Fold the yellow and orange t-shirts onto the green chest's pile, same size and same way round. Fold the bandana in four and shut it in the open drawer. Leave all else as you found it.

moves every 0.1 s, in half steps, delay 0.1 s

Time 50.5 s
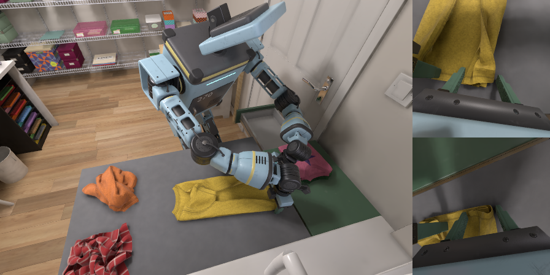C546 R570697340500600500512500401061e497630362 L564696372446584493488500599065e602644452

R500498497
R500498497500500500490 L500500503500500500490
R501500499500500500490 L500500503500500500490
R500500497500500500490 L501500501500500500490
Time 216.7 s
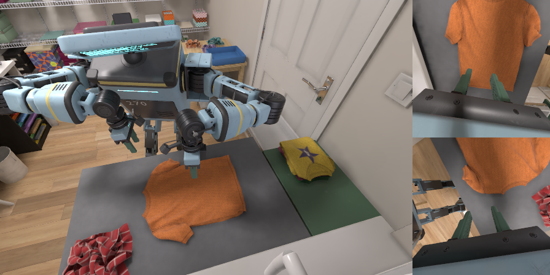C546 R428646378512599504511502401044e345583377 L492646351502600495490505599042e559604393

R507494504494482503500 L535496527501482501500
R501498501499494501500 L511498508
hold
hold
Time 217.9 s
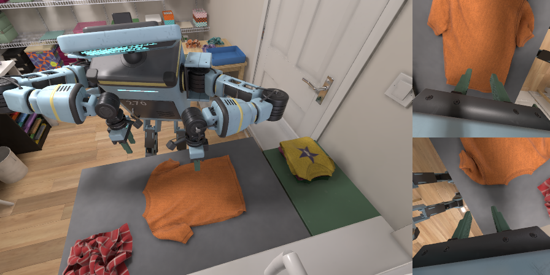C546 R417657384507600501498501400044e337586379 L488657363501600497487503599042e558608393

R449552520500532503500 L454554536501510501500
R449552520500532503500 L455554534501510501500
R448552519501532504500e463520511 L455554534503512500500
R448552519501532504500 L455554534503512500500
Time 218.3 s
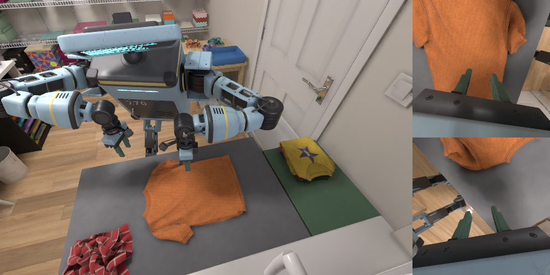C546 R406668388505600500474501404044e329591381 L478669370500600498494502600042e553614386

R449552520501532504500 L455554534501510501500
R448552521501530504500 L455554534500510500500e460532469
R449552520501530504500 L455554534503510500500e455532469
R451548519500530503500 L456550533503510500500e455532472
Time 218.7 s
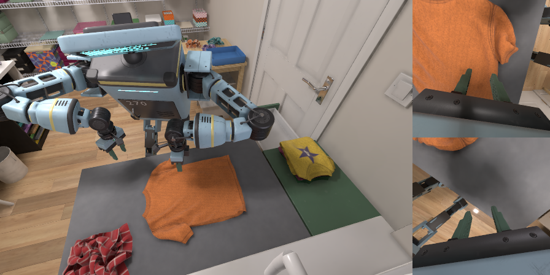C546 R395679392501600500452501412044e322598384 L468681378500600499503501600042e544621379

R469530511500518503500 L473530519
R490510504500506500500 L490510507
hold
R501498499500500500500
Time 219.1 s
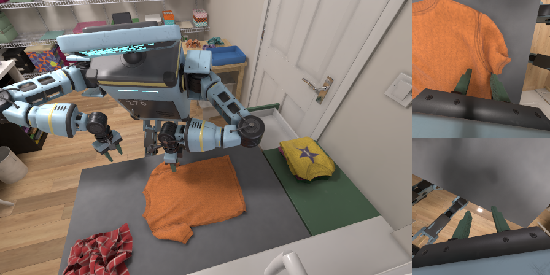C546 R390684394500600500442500418044e318601386 L463686381500600500506500600042e540624377

hold
R500500500 L500500500 B499503504
B498509511
B497517518
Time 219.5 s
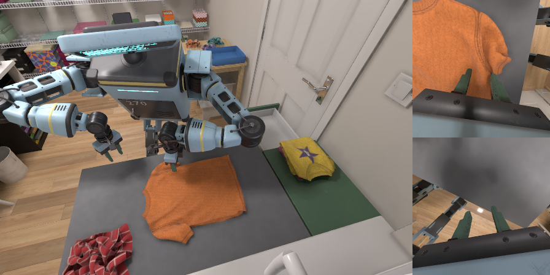C546 R390684394501600500443500418044e319601386 L464686381500600500506500600042e541624378

B495523525
B494527531
B493531535
B492533538
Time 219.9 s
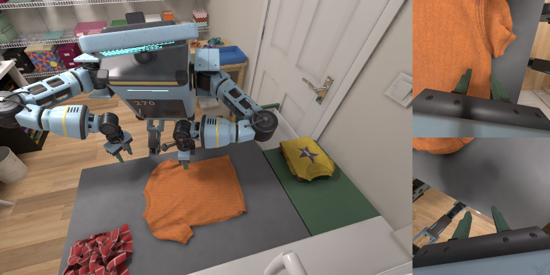C546 R405684393500600500449500414044e334601380 L479686385500600500499500600042e556624387

B491534539
B492534539
B492533538
B493529534
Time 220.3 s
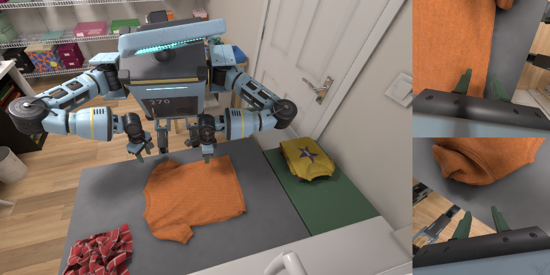C546 R431684393500600500460500408044e366601370 L506686395500600500486500599042e584624409

B494525529
B496520522
B497513515
B499506508
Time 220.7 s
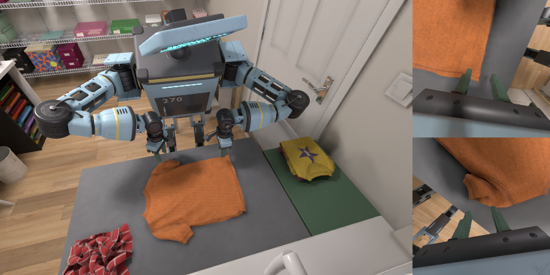C546 R446684395500600500467500406044e379601368 L521686403500600500478500598042e595624420

hold
hold
hold
hold
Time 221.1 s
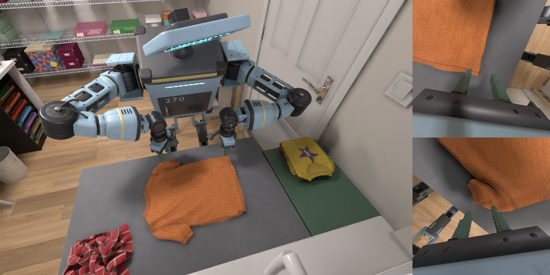C546 R448684395500600500468500405044e382601367 L523686404500600500477500597042e597624422

R501502501 L500502500
R503516500497500500500 L500514497497500500500
R504530501 L500526494494502500500
R507536504496502499500 L501532493493502499500
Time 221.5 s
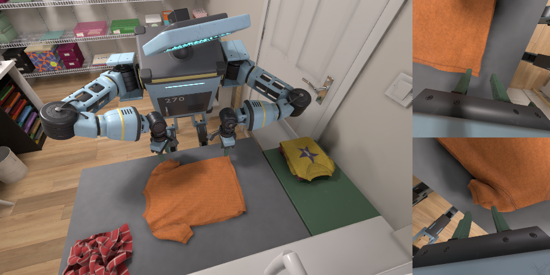C546 R449687395500600499469499405044e384603366 L523688404500600498477502597042e597626423

R508534503496502499500 L500532492493502499500
R508534503496502499500 L500532492493502499500
R506534503496502499500 L500530492494502497500
R503522503 L501520496496500499500
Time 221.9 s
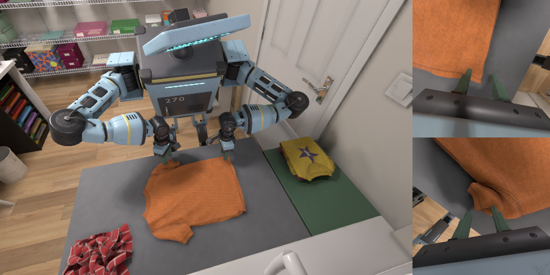C546 R450693396501600496467497406044e387608365 L523694402501600494479506597042e596629423

hold
hold
hold
hold
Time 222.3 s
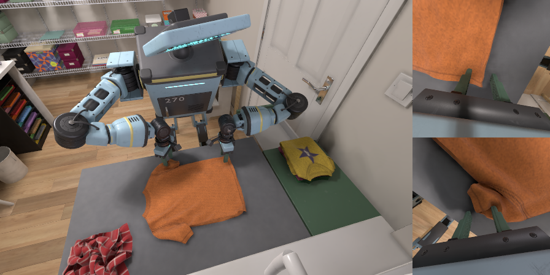C546 R451696396501600495467496406044e388611365 L523697402502600492479508597042e596630423

hold
R500500497 L497500497
Re501492499
R499500499
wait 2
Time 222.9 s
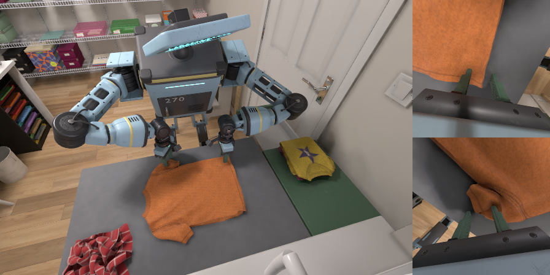C546 R451696396501600495467496406044e388610365 L523697401502600492479508597042e596630423

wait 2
R500502500 L500502500
R500504500 L500504500
R500504500 L500504500
R500504500 L500504500
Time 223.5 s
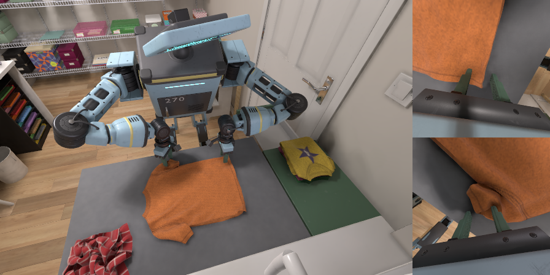C546 R450696396501600495467496406044e388610365 L523697401502600492479508597042e596630423

R501504499
R501504499
R500502500500500500493 L500504500500500500494
R500502500 L500504497
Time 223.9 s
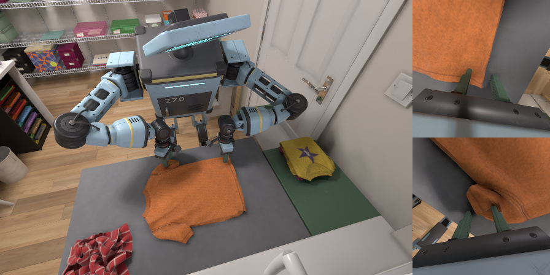C546 R451697396501600495467496406044e388611365 L523697401502600492479508597042e596630423

R499502499500500500494 L500504494499500499493
L501502493
R500502497500500500490 L501502490499500501494
R500502497500500500490 L501502490499500501500
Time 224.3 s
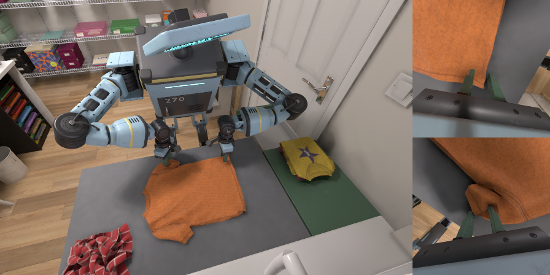C546 R450697396501600495467496406025e388611365 L523697401502600493479508597025e595630422

R500504497500500500496 L501502493499500501490
L501502493499500499490
R499502499500500500492 L501504496500500500496
R499502496 L501502493
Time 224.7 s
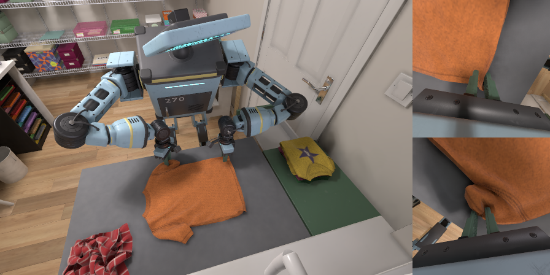C546 R450697395501600494467495406010e387611365 L523697399502600492479508597011e596630423

R499504499501500501497 L503502494500500500497
R499504499 L501504493
R499504499 L500504494500500500495
L501502493
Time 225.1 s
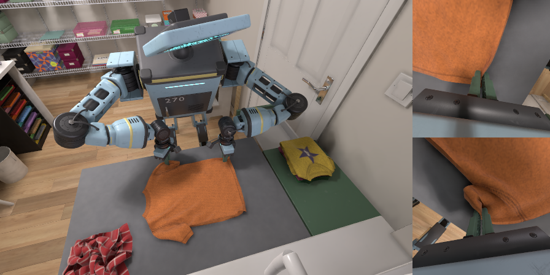C546 R450697395501600495467495406006e387610365 L523697398502600492479508597003e596630423

R500504497501500499495
L501504496
R499502499500500500500
hold
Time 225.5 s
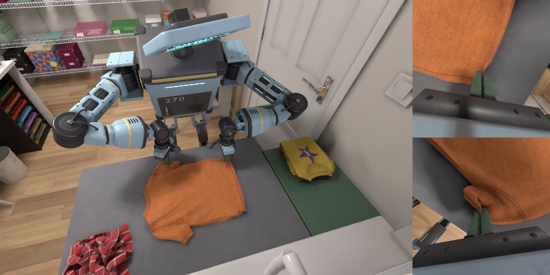C546 R450697395501600495467496406004e387610365 L523697398502600492479508597002e596630422

hold
R501488490504496501500 L501498496506500500500
R503472483508492503500 L503492492513502501500
R504466476511488503500 L503488489514502503500
R506466475513486501500 L501486487514500503500
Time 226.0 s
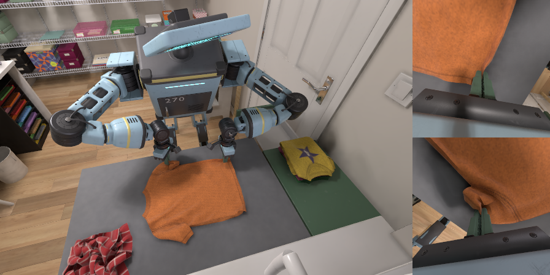C546 R450695393500600498470498405004e386607366 L524696397501600496479504598002e595629422

R507468473513484501500 L501486487514500503500
R506470472511484503500 L503488486514500503500
R507472467510482501500 L503490486514500503500
R505476466511482500500 L503490483513500501500
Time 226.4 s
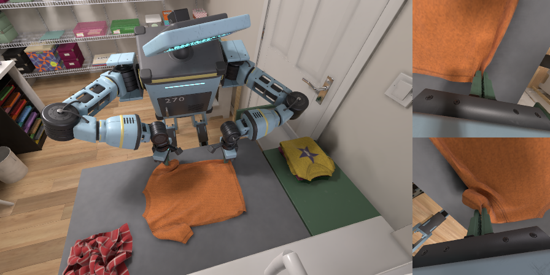C546 R452687386498600508482507402003e383601367 L524693393499600508479492597002e594627420

R505480463511480500500e501482501 L503492483511500503500
R505482463511480500500e506488500 L503492483513500504500
R508482463511478500500 L504492482514500503500
R507486462510478499500 L504494482513500501500
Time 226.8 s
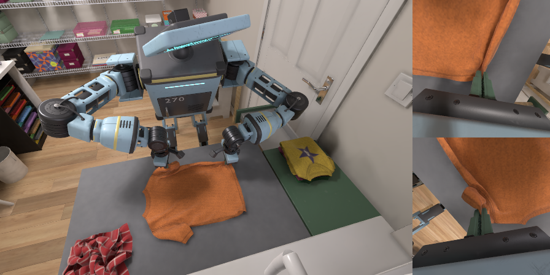C546 R453683379497599515494515401003e383598367 L525691390497599516479484596002e593626418

R508490460510478499500 L504496482513500501500
R508494460510478499500 L504496482513500504500
R508496460511478497500 L504498482513500504500
R508498460511478497500 L504500482513500501500
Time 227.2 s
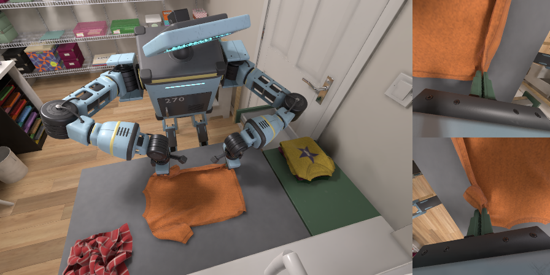C546 R455680371495597522510522403003e385599366 L526690386495597526480474594002e591626416

R507502459511478497500 L503500480513500501500
R507504459513478496500 L503500480514500503500e483496483
R508508460513478496500 L504504482514500503500
R508512460513480496500 L504504482514500503500
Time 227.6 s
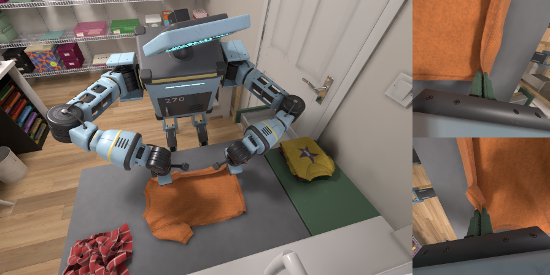C546 R456680362494595530526531409003e389603365 L527690382493593535480464591002e588626413

R507516465513480496500 L503506483514500503500
R507520465513482496500 L503506483514500503500
R507524467513482496500 L503508486514500503500
R505526469513484496500 L503510486514500503500
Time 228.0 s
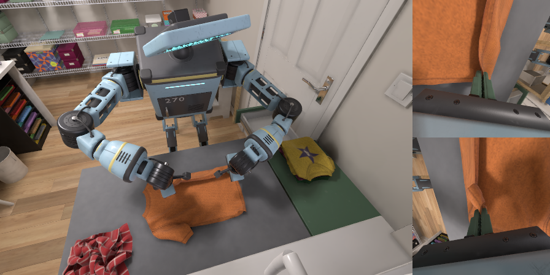C546 R458684353492591540542539418003e398610363 L528691378490588546482453586002e582628409

R504530473513486496500 L504512487514500503500
R504532479511488497500 L501512490514500503500
R503522489507494499500 L500508494
L500504497503500500500
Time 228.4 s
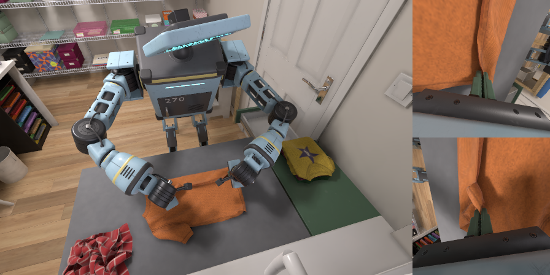C546 R459690348490588547550545426003e405616363 L528694376488583555483444581002e578630406

hold
hold
hold
hold
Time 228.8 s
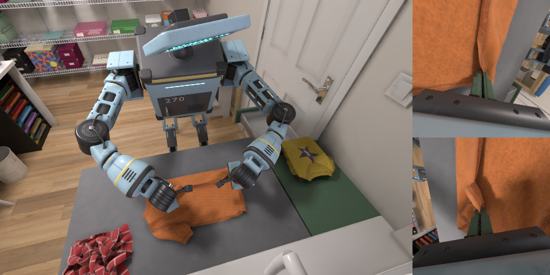C546 R459691348490588547550545426003e404616363 L528694376489583555483444581002e577630406

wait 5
R503500492500498500510 L503498494503500500511
R503498483500498500514 L503494486504500501515
R504496482 L501494482
R504492482497500500500 L503492483499500501500
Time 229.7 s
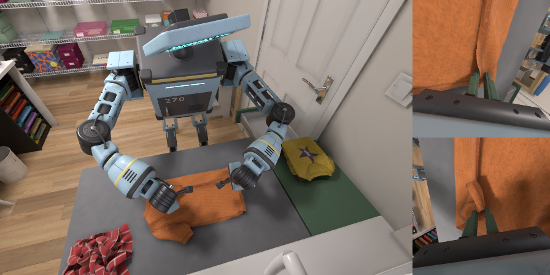C546 R460690346490588547551545427017e406616363 L528693374488582556483442580017e576630405

R504490484496500499500 L504490484497500500500
R504488484494500497505 L506490483496500499505
R503488486496500499500 L503488483496500499500
R503484483493500499505 L503484483493500499505
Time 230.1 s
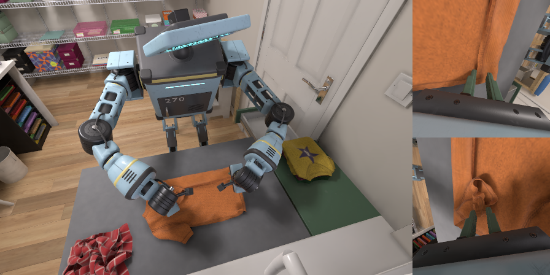C546 R461689343491589545551543426022e407615362 L529691371488582555483443581022e575629404

R510472467484496496500e504470499 L504472467484500496500
R517458449476492493505 L507460448475500494505
R521460439473488490500 L507462436469502495500
R524472436473488490504 L508472432467500493504e497466492
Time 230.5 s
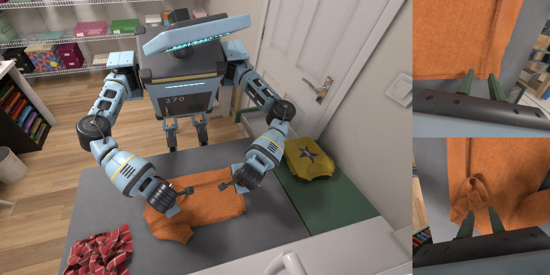C546 R463681334493594532556530423032e409608362 L531684361491590543481456588032e575623403

R525486432472488492500 L508486424469500495500e489472489
R527498431472490492504 L511498418472500494503e477482483
R527510431473490493500 L511508415472500494500
R525516432476490493504 L509512414473500493500
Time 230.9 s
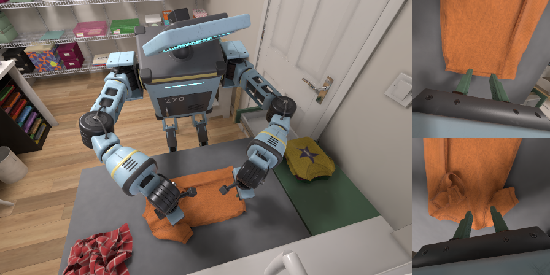C546 R468679321497599514563513423040e412607362 L532682347495597525480475595039e572619400

R525524435477490494500 L511518415476500496500
R522528443479492496500 L510524422479500496500
R514520466486496497500 L507516450486500497500
L503506483493500499503
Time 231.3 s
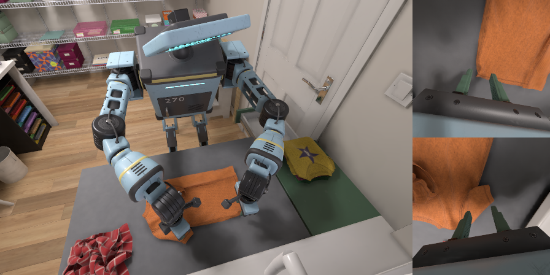C546 R473683307500600497569498427044e421611363 L535686330498600508480492598039e564620396

hold
L499502501500500500500
hold
hold
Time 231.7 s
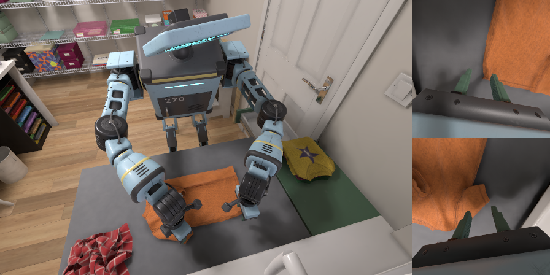C546 R474684306501600495569496428044e421612363 L535686327499600505480495598042e562621396

R500500500
hold
hold
R504516499503498500500 L504512504
R507532499507498501500 L506526508501498501500
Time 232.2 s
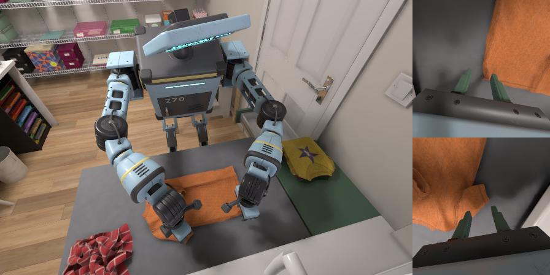C546 R474685306501600496569496428044e422613363 L535687328499600505480495598042e563621396

R511540500510500501500 L506534511503498500500
R510536499508500500500 L507530510
R506530500506500500500 L504524510
R503522500504500501500 L503516506501500501500
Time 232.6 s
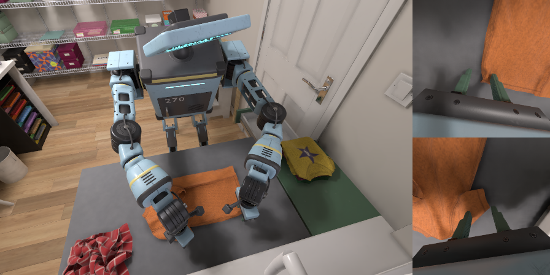C546 R476693306500600502569501428044e432620366 L536694330499600506479494598042e564624397

R504518496503500503500 L501514504
R504520499504500501500e585530542 L503514506
R501514504e568526536 L504510504
hold
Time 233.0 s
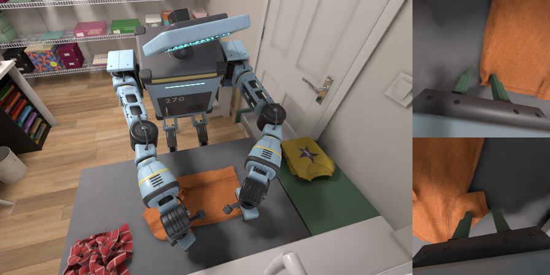C546 R477696306500600505569503428044e443625371 L537696331498600507479493598042e564626398

hold
hold
hold
L500500500
R500500500
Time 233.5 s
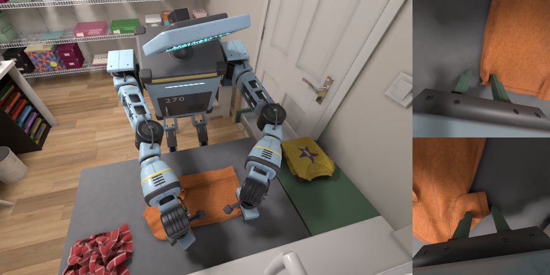C546 R476696306500600504569503428044e447626373 L537696331498600507479493598042e564626398

R500502500 L500502500
R501504501 L500504500
R500504500 L500506500
R500504500 L500506500
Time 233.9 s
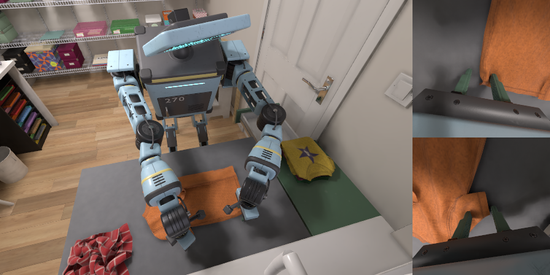C546 R476696306500600504569503428044e447626373 L537697331498600507479493598042e564626398

R500504500
L500506500
R500506500
R500506500500500500493 L499504501500500500494
L500504503
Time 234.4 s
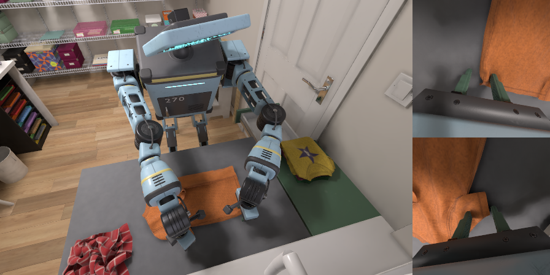C546 R476697306500600504569503428044e446626373 L537697331498600506479494598042e564626398

R500506500500500500490 L499504504503500500490
R499506501 L499504507
R500506500500500500496 L497504506501500501494
R500504500 L499504507
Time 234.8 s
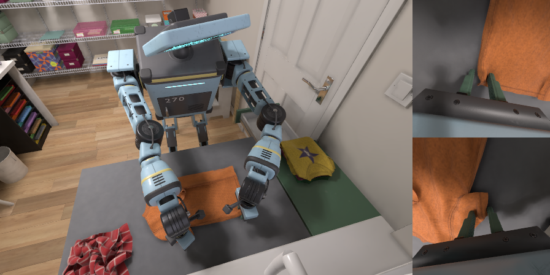C546 R476696306499600504569504428028e448627374 L537697332499600507479493598030e564626398

R500506500500500500492 L500504506500498500490
L500504506500500500490
L500504503500500500503
hold
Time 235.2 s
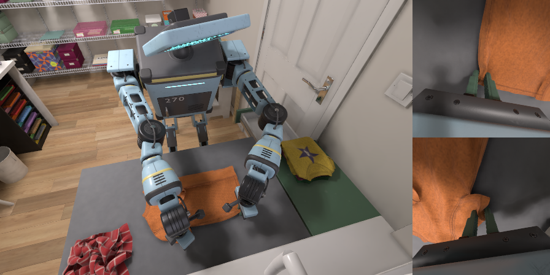C546 R475696306499600504569504428017e448627374 L536697333498600507479493597014e566626399

hold
hold
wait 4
R501506499500498497493 L500504503500500500492
L500504506
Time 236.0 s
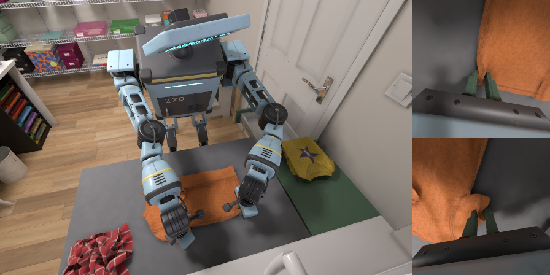C546 R475696306499600505569504428017e448627374 L536697333498600507479493597018e566626399

R503506500500500500500
R503506500
hold
hold
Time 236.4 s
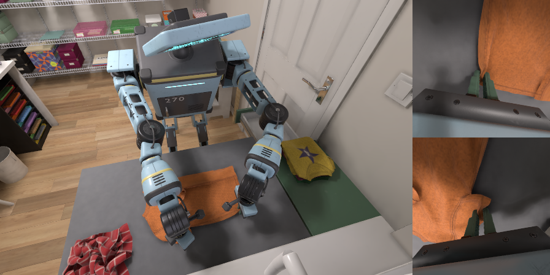C546 R475696306499600505569504428011e448627374 L536697334498600506479493597009e567626399

hold
R503506500499500499504 L500504500500500500505
hold
R501506501500500500496
L500504500500500500496
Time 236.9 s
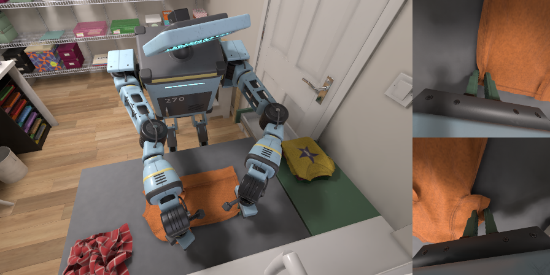C546 R476696306499600504570504428015e450627375 L536697334498600506479493597014e567626399

R500506500501500499495
hold
hold
R501506501
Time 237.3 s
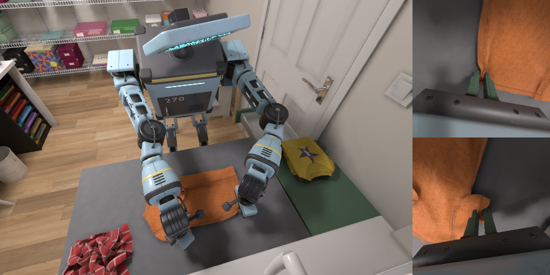C546 R475696306499600504569504428010e449627374 L536697334498600506479493597011e567626399

hold
hold
R501506501500500500495 L500504500500500500495
R501506501500500500495 L500504500500500500495
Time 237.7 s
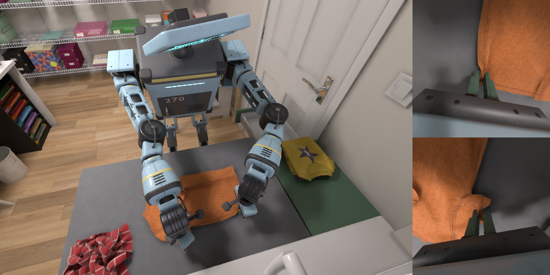C546 R475696306499600504569504428006e449627374 L536697334498600506479493597011e567626399

L501504499500500500495
hold
hold
R503506500500500500490
hold
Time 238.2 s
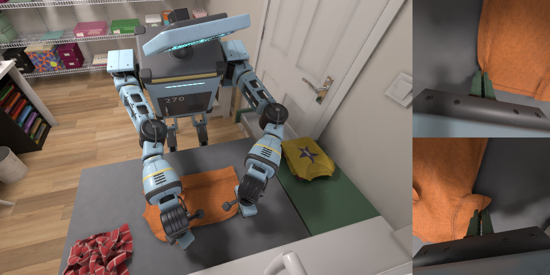C546 R475696306499600504570504428005e450627375 L536697334498600506479493597003e567626399

hold
hold
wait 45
R504502496e470492482
R504498496e446482469 L503502500
